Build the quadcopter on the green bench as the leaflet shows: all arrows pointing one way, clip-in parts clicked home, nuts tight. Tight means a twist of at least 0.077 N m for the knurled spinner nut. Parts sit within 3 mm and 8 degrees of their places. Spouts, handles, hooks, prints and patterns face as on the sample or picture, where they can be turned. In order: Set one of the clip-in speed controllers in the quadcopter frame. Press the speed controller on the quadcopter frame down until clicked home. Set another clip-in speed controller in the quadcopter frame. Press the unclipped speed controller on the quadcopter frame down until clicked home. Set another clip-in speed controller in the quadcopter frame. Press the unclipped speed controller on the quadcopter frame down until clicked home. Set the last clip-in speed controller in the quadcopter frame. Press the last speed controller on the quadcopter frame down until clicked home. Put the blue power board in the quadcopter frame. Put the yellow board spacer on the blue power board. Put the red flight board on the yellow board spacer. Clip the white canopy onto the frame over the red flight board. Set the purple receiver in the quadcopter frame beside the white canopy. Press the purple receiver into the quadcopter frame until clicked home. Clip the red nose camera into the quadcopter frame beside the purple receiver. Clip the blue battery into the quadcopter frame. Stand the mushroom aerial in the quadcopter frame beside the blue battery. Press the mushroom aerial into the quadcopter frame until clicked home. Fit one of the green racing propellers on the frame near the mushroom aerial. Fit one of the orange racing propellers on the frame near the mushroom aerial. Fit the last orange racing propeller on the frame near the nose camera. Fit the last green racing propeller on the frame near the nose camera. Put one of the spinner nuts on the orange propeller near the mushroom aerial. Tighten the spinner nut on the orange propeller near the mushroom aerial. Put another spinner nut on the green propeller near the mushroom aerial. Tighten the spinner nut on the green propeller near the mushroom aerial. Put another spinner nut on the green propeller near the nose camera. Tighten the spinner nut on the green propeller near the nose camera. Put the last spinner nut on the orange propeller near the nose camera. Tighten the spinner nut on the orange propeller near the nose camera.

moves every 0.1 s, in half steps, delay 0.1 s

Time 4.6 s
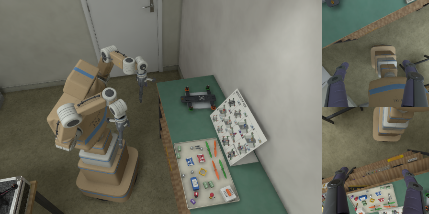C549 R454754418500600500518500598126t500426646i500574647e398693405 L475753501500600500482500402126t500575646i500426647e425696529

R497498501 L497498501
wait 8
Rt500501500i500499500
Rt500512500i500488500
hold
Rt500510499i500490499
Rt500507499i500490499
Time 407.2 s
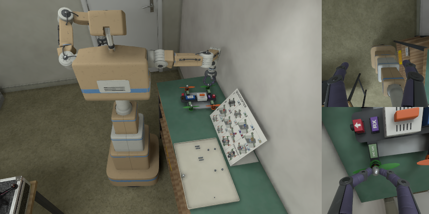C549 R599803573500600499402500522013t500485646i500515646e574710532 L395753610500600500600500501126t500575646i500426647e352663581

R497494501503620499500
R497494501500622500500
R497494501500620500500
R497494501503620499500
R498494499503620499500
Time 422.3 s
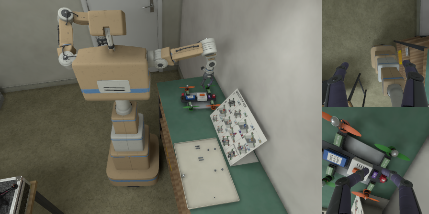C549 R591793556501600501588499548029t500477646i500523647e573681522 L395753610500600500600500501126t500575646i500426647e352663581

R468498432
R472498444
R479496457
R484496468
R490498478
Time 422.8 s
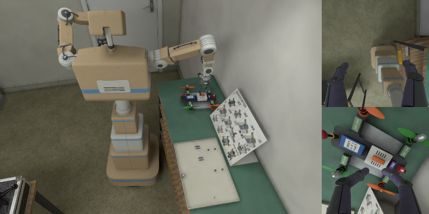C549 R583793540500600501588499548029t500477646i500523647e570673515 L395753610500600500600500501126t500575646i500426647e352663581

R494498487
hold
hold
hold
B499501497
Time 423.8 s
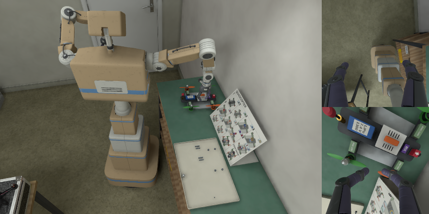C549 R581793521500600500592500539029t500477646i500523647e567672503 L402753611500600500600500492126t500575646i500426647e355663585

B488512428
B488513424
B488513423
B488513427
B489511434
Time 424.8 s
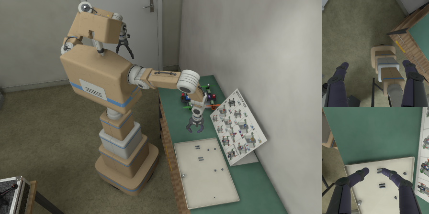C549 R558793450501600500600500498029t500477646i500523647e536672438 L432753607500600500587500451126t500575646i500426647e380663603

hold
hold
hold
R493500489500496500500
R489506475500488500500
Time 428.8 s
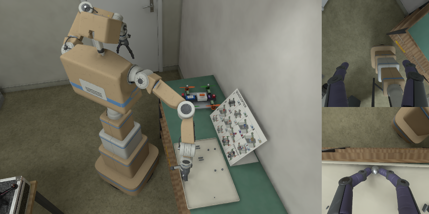C549 R538817387500600500484500599015t500483646i500515646e537718431 L433753607500600500587500451126t500575646i500426647e381663603

R497472501t500509497i500488496
R496464500e509466505
R497460501
R497466501500500500500
R497478501
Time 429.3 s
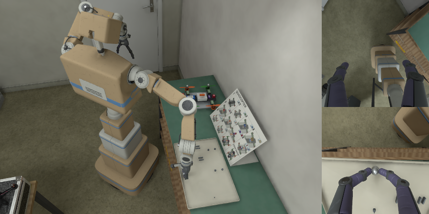C549 R538810387500600500484500599015t500484646i500515646e539712432 L433753607500600500587500451126t500575646i500426647e381663603

R498488499
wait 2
R496496500
hold
B502498510
B504496527
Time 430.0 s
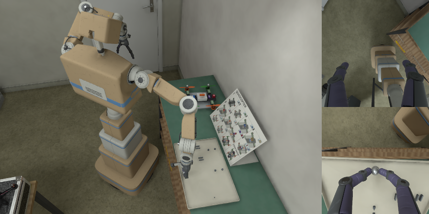C549 R538808387500600500484500599015t500484646i500515647e539710433 L433753607500600500587500451126t500575646i500426647e381663603

B507493545
B509491557
B511490563
B510490561
B508492550
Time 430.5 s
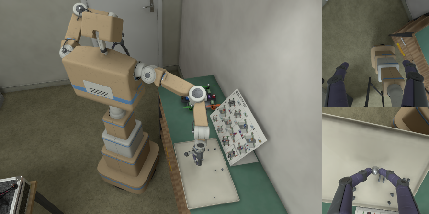C549 R561808410500600500469500595015t500484646i500515647e555710455 L421753610500600500594500466126t500575646i500426647e371663597

B506495535
B503497517
hold
hold
hold
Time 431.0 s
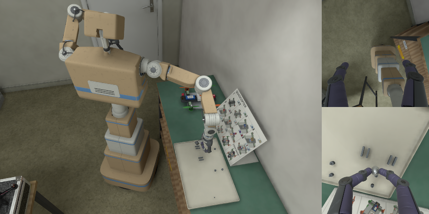C549 R573808427500600500459500591015t500484646i500515647e563710471 L413753611500600500597500476126t500575646i500426647e364663593

hold
hold
R499496509500496500500
R500496516500492500500
R501496526500484500500
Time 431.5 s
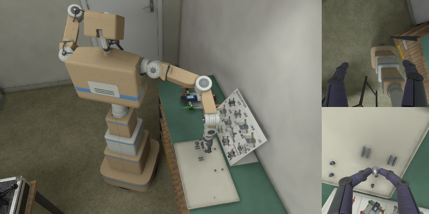C549 R573808427500600500458500591015t500484646i500515647e563710471 L414753611500600500597500476126t500575646i500426647e364663593

R503496534500476500500
R504494544500464500500
R505494554500454500500
R506494561500446500500
R507492567500438500500
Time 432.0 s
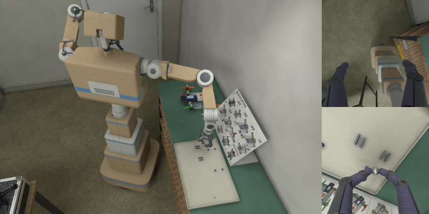C549 R575808437500600500436500577015t500484646i500515647e565701477 L414753610500600500597500476126t500575646i500426647e364663593

R506492569500432500500
R506492569500432500500
R506492569500434500500
R506490569500432500500
R506490569500432500500
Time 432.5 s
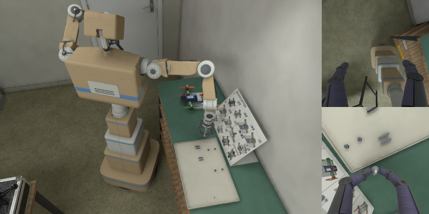C549 R577807456500600500404500528015t500484646i500515647e566689484 L414753610500600500597500476126t500575646i500426647e364663593

R506490569500432500500
R507488571502430501500
R505488570501432503500
R505488570500432500500
R504488568500432500500
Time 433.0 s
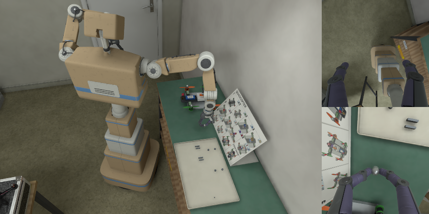C549 R579805475500600500406500466015t500484646i500515647e565682491 L414753610500600500597500476126t500575646i500426647e364663593

R502486571500430500500
R503486569500432500500
R505484570500432500500
R506484569502432501500e495490544
R509484568502430501500
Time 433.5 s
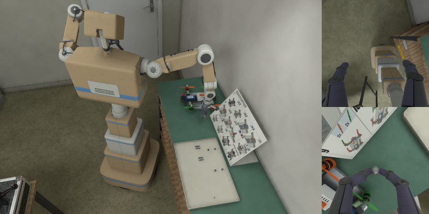C549 R581802493500600500442500418015t500484646i500515647e564677500 L414753611500600500597500476126t500575646i500426647e364663593

R513486568501430498500
R521486566501432498500
R529484561500432500500
R534486553502432501500
R539488544502434501500e495514539
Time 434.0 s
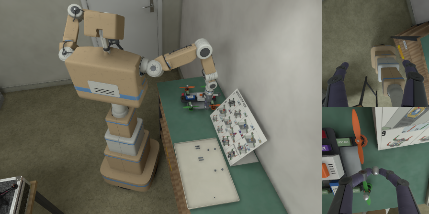C549 R586799511500600500502500400015t500484646i500515647e562676511 L414753611500600500597500476126t500575646i500426647e364663593

R542488532501438498500
R541488524501442498500
R539492516501450498500e503518506
R534496509500460500500e508522495
R528502503500470500500e509522489
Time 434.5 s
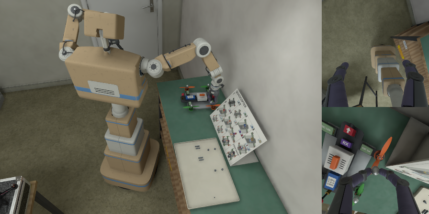C549 R597797520500600500554500416015t500484646i500515647e562679517 L414753611500600500597500476126t500575646i500426647e364663593

R519506500501480498500e510522492
R513508498501490498500e507518492
R505506499501496498500e507516492
R501502498
R499498497500500500500
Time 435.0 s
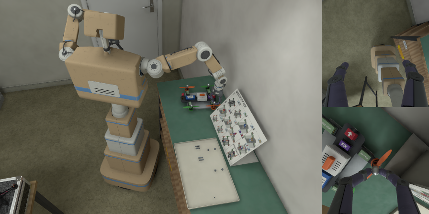C549 R603799520500600500567500426015t500484646i500515647e564684515 L414753610500600500597500476126t500575646i500426647e364663593

hold
R497496498
R497496498500498500500
R498496499500488500500e501504498
R498498499500476500500
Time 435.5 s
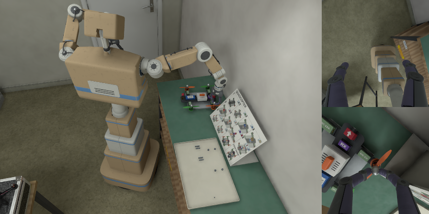C549 R603799520500600500568500426015t500484646i500515647e564684515 L414753611500600500597500476126t500575646i500426647e364663593

R498498496500470500500
R498496496500470500500
R497494498500468500500
R497496498500468500500
R497496498500470500500
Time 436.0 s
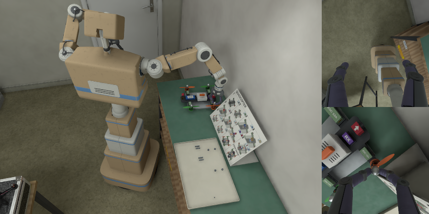C549 R603800520500600500584500445015t500484646i500515647e564685516 L414753610500600500597500476126t500575646i500426647e364663593

R498496499501470498500
R498500499501470498500
R497504498500470500500
R497506498500482500500
R497506498
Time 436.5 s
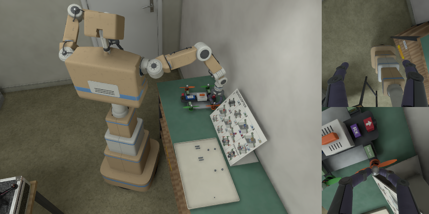C549 R603800520500600500596500470015t500484646i500515647e564686518 L414753610500600500597500476126t500575646i500426647e364663593

R497506498
R498504499
R498502499
R497496498
hold
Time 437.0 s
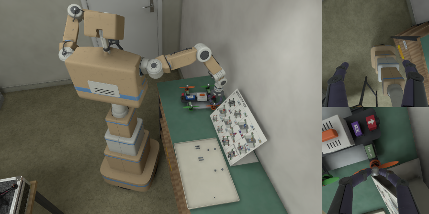C549 R603802520500600500596500473014t500484646i500515646e564688518 L413753610500600500597500476126t500575646i500426647e364663593

hold
R497496501
hold
hold
R498496499500548500500e507498472
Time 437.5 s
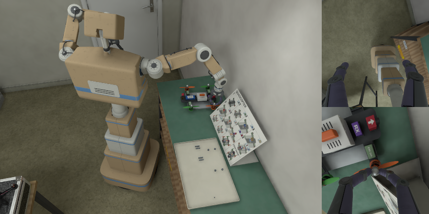C549 R603802520500600500596500473014t500484646i500515646e564687518 L414753610500600500597500476126t500575646i500426647e364663593

R498496499500598500500e514498445
R497496498500622500500
R497496498500624500500
R496498500500624500500
R496496500501622498500
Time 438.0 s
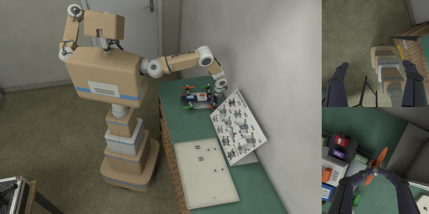C549 R603802520499600500539500408014t500484646i500515646e566687508 L414753610500600500597500476126t500575646i500426647e364663593

R496496500501622498500
R496496500500624500500
R496496500500622500500
R496498500500624500500
R496496500500624500500
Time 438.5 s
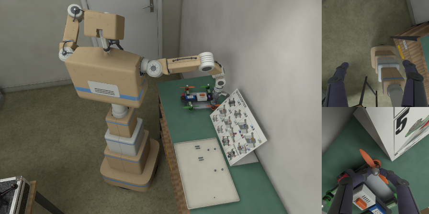C549 R603802520500600500434500425014t500485646i500515647e567691499 L414753610500600500597500476126t500575646i500426647e364663593

R494496499500620500500
R496496500500624500500
R496496500500622500500
R496496500501624498500
R495496501501624498500
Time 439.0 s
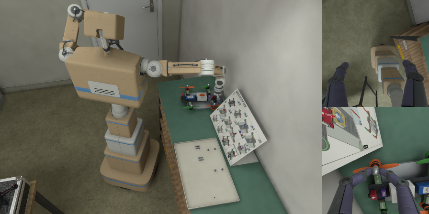C549 R603802520500600500403500525014t500484646i500515646e568697493 L414753610500600500597500476126t500575646i500426647e364663593

R495496501500622500500
R496498500500622500500
R496498500501622498500
R496496500501622498500
R498496499503624499500t500510496i500490496
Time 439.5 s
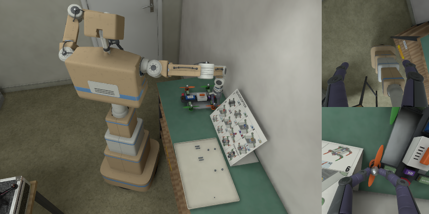C549 R603802520500600499480501598014t500483646i500514646e568700491 L414753611500600500597500476126t500575646i500426647e364663593

R497498498502622501500
R497498498500624500500
R496496500500624500500
R496496500501622498500
R497496498501616498500e500494504
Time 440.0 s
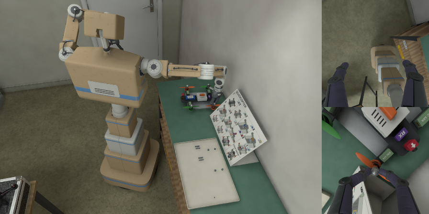C549 R603802520500600500579501562014t500484646i500514646e568701491 L414753611500600500597500476126t500575646i500426647e364663593

R496494500501574498500
R496490500500530500500
hold
hold
hold
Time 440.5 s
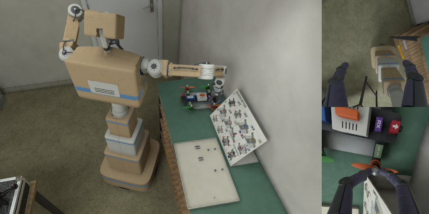C549 R603802520500600499598501521014t500484646i500515646e568701491 L414753611500600500597500476126t500575646i500426647e364663593

R496492500501526498500t500510496i500486495
R496492500501556498500t500513495i500483493
R496492500500568500500i500482493
R496492500500566500500t500510496i500486495
R497492501500546500500t500503499i500495499
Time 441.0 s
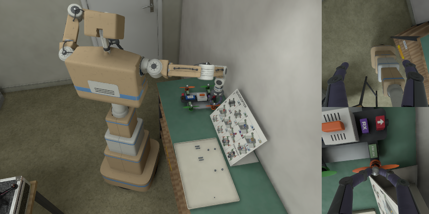C549 R603802520500600499599500485013t500485645i500515647e568701490 L414753610500600500597500476126t500575646i500426647e364663593

R497492501501524498500t500498500i500501500
R496490500501498498500t500496500i500503500
R495490497500476500500t500495500i500504499
R496492495500438500500t500497500
R496494495500404500500
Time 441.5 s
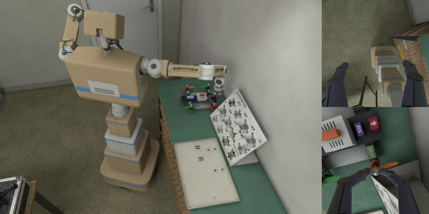C549 R603801520500600499598500481022t500480646i500519647e568701490 L414753611500600500597500476126t500575646i500426647e364663593

R496496495500386500500t500499500i500502500
R497496498500384500500
R497494498500384500500t500499500
R496494495500384500500
R496494495500384500500t500499500
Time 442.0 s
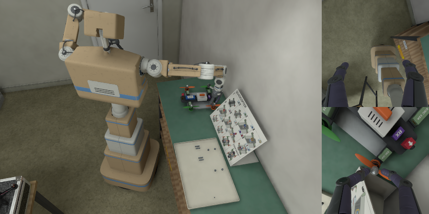C549 R603801520500600500568500573026t500479646i500521646e568700490 L414753611500600500597500476126t500575646i500426647e364663593

R495494497500384500500
R495494497500384500500
R496494495500386500500
R498494496500384500500e499474521
R495494497500384500500
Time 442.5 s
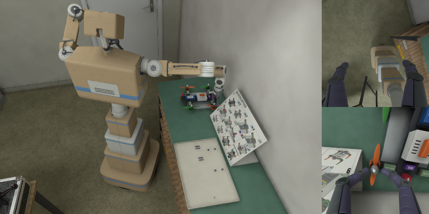C549 R603801520500600500471500596027t500478646i500521646e568698491 L414753610500600500597500476126t500575646i500426647e364663593

R495494497500382500500
R495494497500382500500
R496496495500384500500
R498496496500386500500
R497496498500384500500
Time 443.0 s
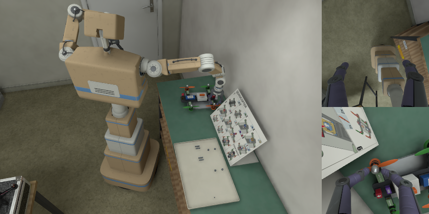C549 R603801520500600500402500522027t500478646i500521646e568691497 L414753611500600500597500476126t500575646i500426647e364663593

R497494498500384500500
R497494498500384500500
R497496498501384498500
R497496498502384501500
R497496498502386501500e494496538
